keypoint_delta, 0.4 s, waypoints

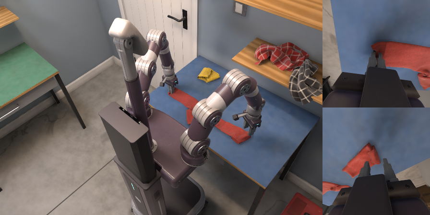R 355 1205 832, 0 100 0, 33 0 -94, 40. L -49 1292 1236, 4 100 -4, 73 -5 -68, 7. Base. Camera 2066, -7 76 65, 100 9 0

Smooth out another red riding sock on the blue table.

R500500500500500500500500500 L504502496497500503504500496 B500500500
